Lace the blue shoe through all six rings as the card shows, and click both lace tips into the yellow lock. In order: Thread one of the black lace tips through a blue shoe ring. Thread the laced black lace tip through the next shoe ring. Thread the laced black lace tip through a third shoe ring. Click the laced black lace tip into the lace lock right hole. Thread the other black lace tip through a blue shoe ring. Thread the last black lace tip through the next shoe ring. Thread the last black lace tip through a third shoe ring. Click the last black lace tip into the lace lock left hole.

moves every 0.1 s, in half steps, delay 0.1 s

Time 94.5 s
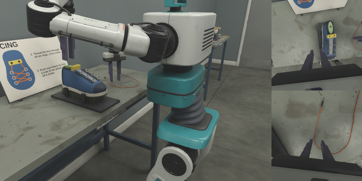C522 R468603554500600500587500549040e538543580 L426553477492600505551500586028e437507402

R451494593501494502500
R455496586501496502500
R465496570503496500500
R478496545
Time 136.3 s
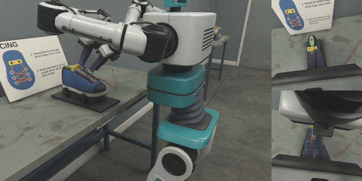C522 R449570497437568538552500586020e505499541 L431565507452583529552500585002e437507417

R497498503 L479464513504500505500
R493494504 L481468511
R490492506 L488478508503500503500
R490492506499500498500 L495488504500500500500
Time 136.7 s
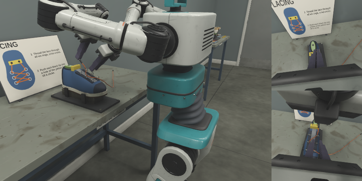C522 R448569497437568538552500586020e505499541 L427558510450581530552500586002e438505418

R490492506 L498498501497500497500
R488490508 L500502500494500490500
R485488510 L502506499490500482500
R481484511499500498500 L503508497485500476500
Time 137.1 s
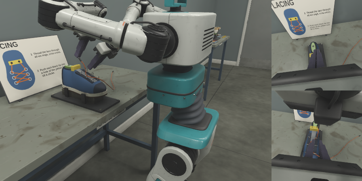C522 R445568498438569538552500586020e506498542 L426557510452583529552500586002e438504418

R478482514497500497500 L504508499481500472500
R475480517 L504508499481500469500
R473480518499500498500 L503508497481500469500
R476480515499500498500 L503508497484500472500e509500535
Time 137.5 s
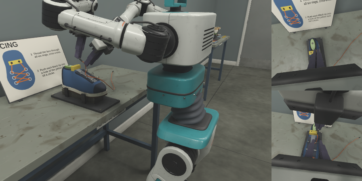C522 R441564501439570537552500585020e507497545 L427558510471594518552500586002e439505424

R479482513499500498500 L503506497483500475500
R484486512499500498500 L503504497486500481500
R488490508 L503502500492500488500
L502502499498500494500
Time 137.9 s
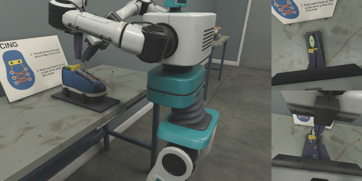C522 R436560504440571536552500585020e509496546 L428560509490599506552500586002e440505431

R497498500 L500500497497500497500
hold
hold
hold
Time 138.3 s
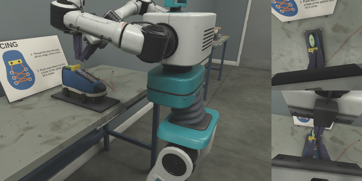C522 R435559505440571536552500585020e509496546 L428560509493600504552500586002e441506433

hold
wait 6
R498506501497500497493
R494512502496500495500
R491516505498500494500
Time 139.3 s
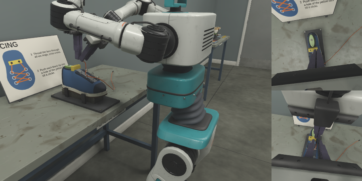C522 R435560505441572536552500585020e509496546 L428560509493600504552500586002e441506433

R493516504499500496500
R496510501499500498487 L500500500
hold
R498500501
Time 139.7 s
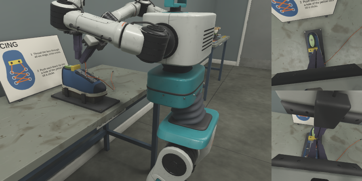C522 R433563505443574535552500585007e508498547 L428560509493600504552500586002e441506433

L500498500500500500510
L500498500500500500508
hold
hold
hold
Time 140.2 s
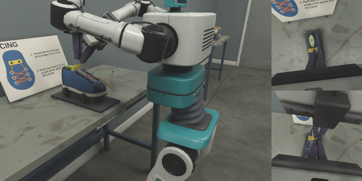C522 R433563506443574535552500585006e508498547 L428560509493600504552500586010e441506433

hold
L498500501500500500518
L493494504
R503498503500502500500 L484490506
R504492517501510502500 L475488498
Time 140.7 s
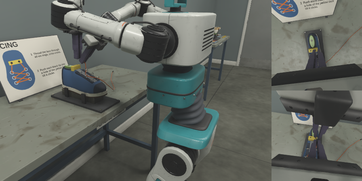C522 R433563506443574535552500585006e508498547 L427559510493600504552500586010e441506434

R508484533504522502500 L468492485
R511476549507534502500 L460496472
R514468562508542503500 L450500461
R516466571510546505500 L448498458
